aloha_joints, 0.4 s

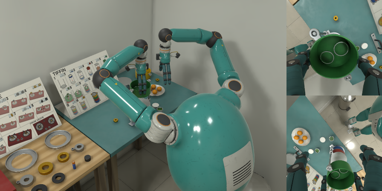R joints 130 57 -72 102 120 -101 -76, 403 -78 1142, -1 -1 -100, -90 43 0, 126, tips 0 -76 146, 12 74 147, -12 74 146. L joints 127 51 -76 97 -66 96 49, 445 52 1101, 1 0 -100, 90 -44 1, 109, tips 0 63 147, 12 -63 148, -12 -63 148. Torso joints 439. Base. Camera -633 823 1945, 66 -49 -57, -59 -81 0
[2.212, 0.888, -1.319, 1.685, -1.154, 1.681, 0.861, 0.86, 0.000, 0.063, 0.147, 0.012, -0.063, 0.148, -0.012, -0.063, 0.148, 2.272, 0.990, -1.258, 1.787, 2.099, -1.758, -1.330, 1.00, 0.000, -0.076, 0.146, 0.012, 0.074, 0.147, -0.012, 0.074, 0.146, 0.439, 0.000, 0.000, 0.000]

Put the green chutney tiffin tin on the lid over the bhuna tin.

[2.226, 0.895, -1.347, 1.698, -1.148, 1.654, 0.861, 0.74, 0.000, 0.041, 0.148, 0.012, -0.046, 0.150, -0.012, -0.044, 0.150, 2.279, 0.991, -1.255, 1.787, 2.102, -1.762, -1.328, 1.00, 0.000, -0.076, 0.145, 0.012, 0.073, 0.147, -0.012, 0.074, 0.146, 0.438, 0.000, 0.000, 0.000]
